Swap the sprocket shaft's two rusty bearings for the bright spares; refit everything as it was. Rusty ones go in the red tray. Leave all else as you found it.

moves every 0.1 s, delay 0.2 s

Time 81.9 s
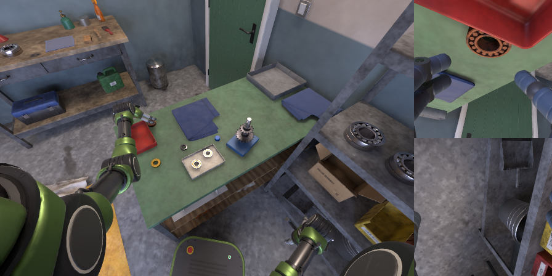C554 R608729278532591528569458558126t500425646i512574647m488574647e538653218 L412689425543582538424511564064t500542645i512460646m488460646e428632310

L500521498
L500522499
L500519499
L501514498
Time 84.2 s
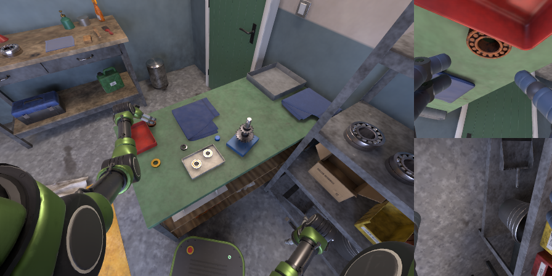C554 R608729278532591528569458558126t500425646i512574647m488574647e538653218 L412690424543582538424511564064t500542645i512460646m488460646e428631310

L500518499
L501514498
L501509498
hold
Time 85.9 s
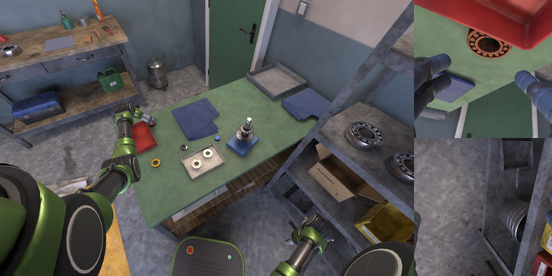C554 R608729278532591528569458558126t500425646i512574647m488574647e538653218 L412689424543582538424511564064t500542645i512460646m488460646e428632310

L501520500
L501521500500500500500
L500519499
L500515499
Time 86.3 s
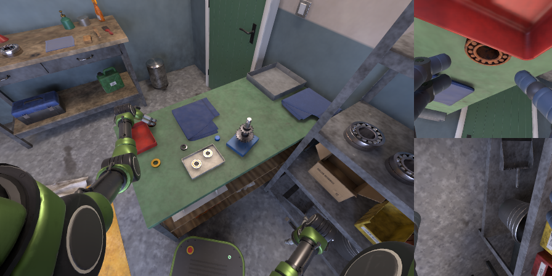C554 R608729278532591528569458558126t500425646i512574647m488574647e538653218 L413695425543582538424511564064t500542645i512460646m488460646e427630311

hold
hold
hold
L501499499
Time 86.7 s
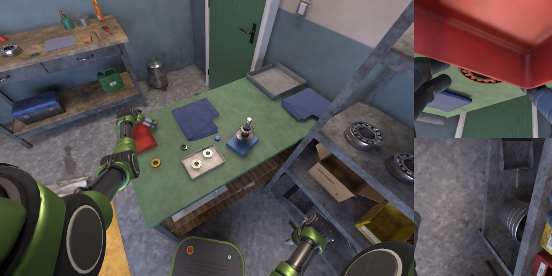C554 R608729278532591528569458558126t500425646i512574647m488574647e538653217 L412699425543582537424511564064t500542645i512460646m488460646e427629312

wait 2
L501489499
L500479499
L500471499
L500472498
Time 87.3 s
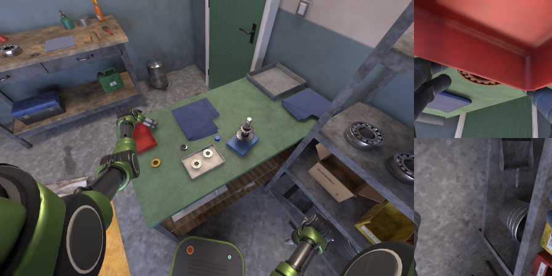C554 R608729278532591528569458558126t500425646i512574647m488574647e538653217 L413698425543582538424511564064t500542645i512460646m488460646e427630312

L501480498
L501488499
hold
hold
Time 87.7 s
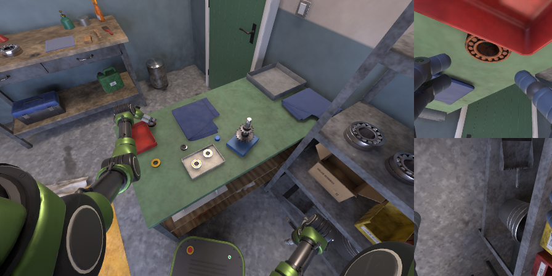C554 R608729278532591528569458558126t500425646i512574647m488574647e538653218 L412689425543582538424511564064t500542645i512460646m488460646e428631310

hold
L500506499
L500514498
L500521498
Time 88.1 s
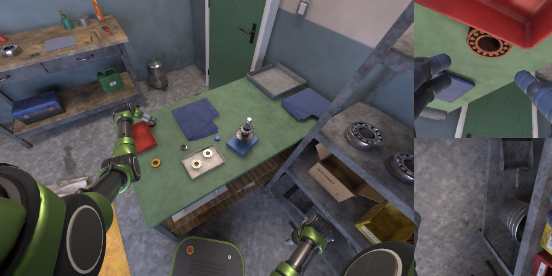C554 R608729278532591528569458558126t500425646i512574647m488574647e538653218 L413689425543582538424511564064t500542645i512460646m488460646e428631311

L500522499
L500519499
L500515499
hold
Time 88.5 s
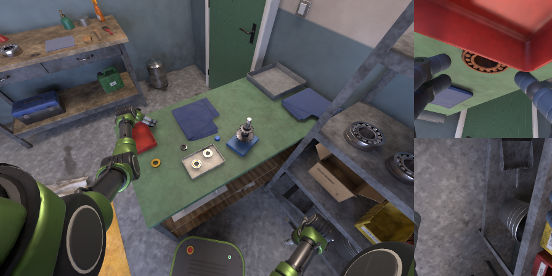C554 R608729278532591528569458558126t500425646i512574647m488574647e538653218 L412697425543582537424511564064t500542645i512460646m488460646e427630312

hold
hold
hold
L501489499
L501479499
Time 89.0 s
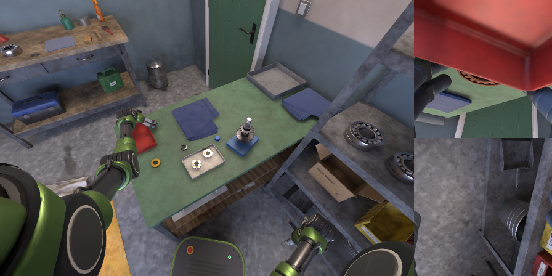C554 R608729278532591528569458558126t500425646i512574647m488574647e538653218 L412699425543582538424511564064t500542645i512460646m488460646e427629313

L501472499
L501472498
L500479498
hold
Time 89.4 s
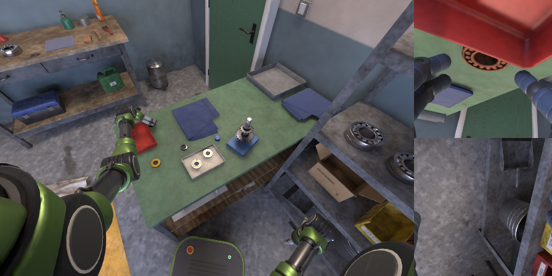C554 R608729278532591528569458558126t500425646i512574647m488574647e538653218 L412692425543582538424511564064t500542645i512460646m488460646e428631311

L500495499
hold
hold
L501506499
L501514499
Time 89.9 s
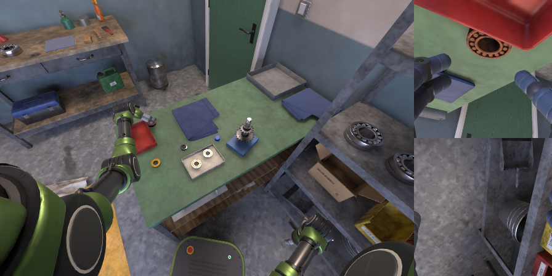C554 R608729278532591528569458558126t500425646i512574647m488574647e538653218 L412689425543582537424511564064t500542645i512460646m488460646e428631310

L500520499
L500522499
L500519499
L501515498
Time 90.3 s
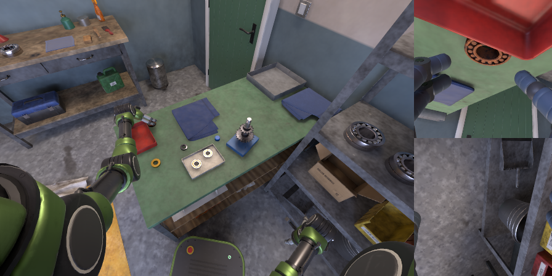C554 R608729278532591528569458558126t500425646i512574647m488574647e538653218 L412695425543582537424511564064t500542645i512460646m488460646e427630312

L501508498
hold
L500500499
hold
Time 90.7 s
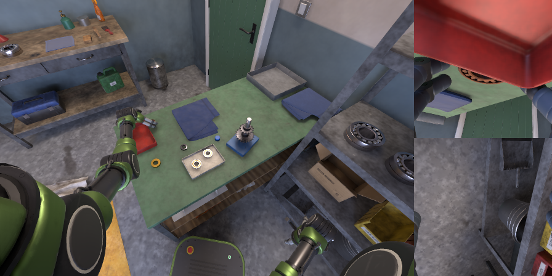C554 R608729278532591528569458558126t500425646i512574647m488574647e538653217 L412699424543582537424511564064t500542645i512460646m488460646e427630312

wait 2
L500489499
L501479499
L501471499
L501472498
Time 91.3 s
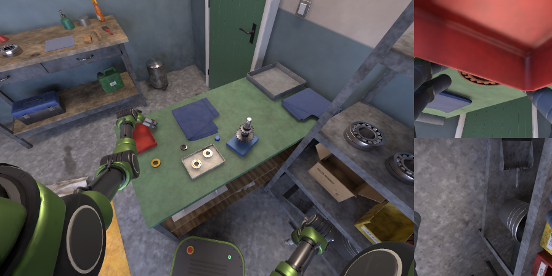C554 R608729278532591528569458558126t500425646i512574647m488574647e538653217 L412698425543582538424511564064t500542645i512460646m488460646e427630312

L501479498
hold
hold
hold
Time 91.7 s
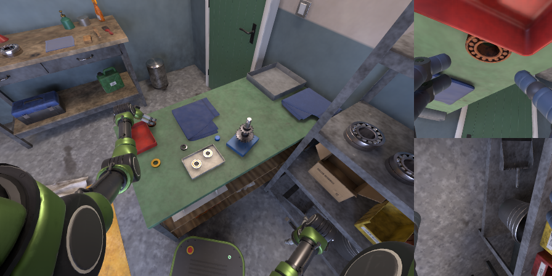C554 R608729278532591528569458558126t500425646i512574647m488574647e538653218 L412689425543582538424511564064t500542645i512460646m488460646e428632310

hold
L500506500
L500514500
L500520500
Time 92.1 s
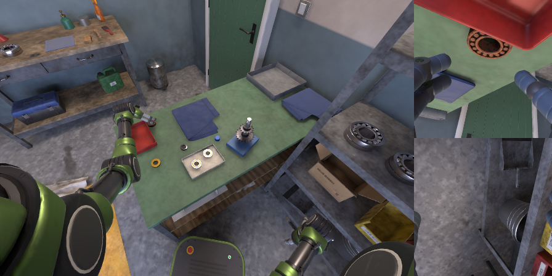C554 R608729278532591528569458558126t500425646i512574647m488574647e538653218 L412690425543582538424511564064t500542645i512460646m488460646e428632310

L500522499
L501519499
L501515498
hold
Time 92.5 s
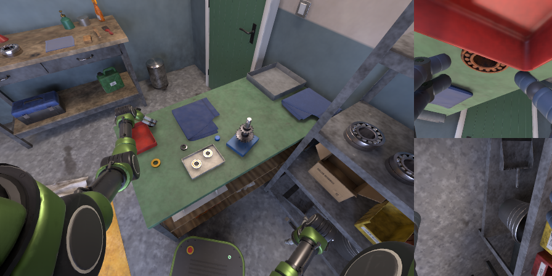C554 R608729278532591528569458558126t500425646i512574647m488574647e538653217 L412697425543582537424511564064t500542645i512460646m488460646e427630312

hold
L500500499
hold
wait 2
L500489499
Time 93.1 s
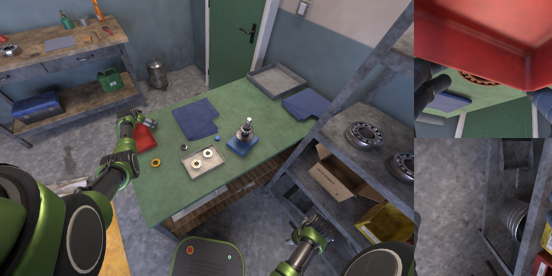C554 R608729278532591528569458558126t500425646i512574647m488574647e538653218 L412699425543582538424511564064t500541645i512460646m488460646e427629313

L501479499
L501471499
L501472499
L501479499
hold
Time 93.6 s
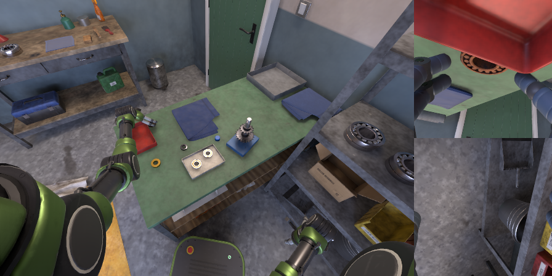C554 R608729278532591528569458558126t500425646i512574647m488574647e538653218 L412692425543582538424511564064t500542645i512460646m488460646e428631311

hold
L500498499
hold
hold
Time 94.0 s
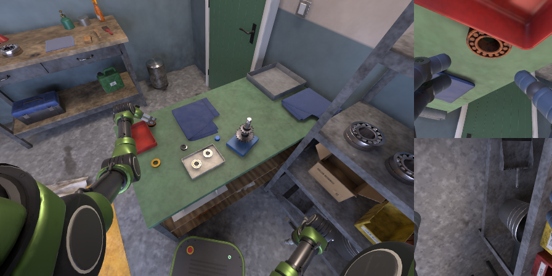C554 R608729278532591528569458558126t500425646i512574647m488574647e538653217 L412689425543582537424511564064t500542645i512460646m488460646e428631310

L500506498
L500514498
L500520498
L500522499
L500519499
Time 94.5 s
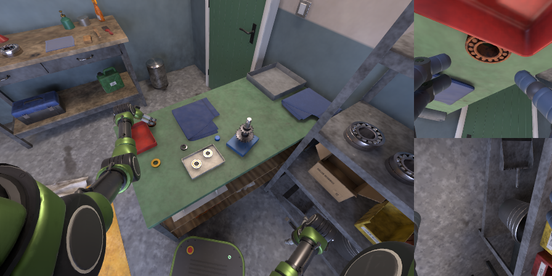C554 R608729278532591528569458558126t500425646i512574647m488574647e538653218 L412694425543582537424511564064t500542645i512460646m488460646e427631311

L500515498
hold
hold
L501500499
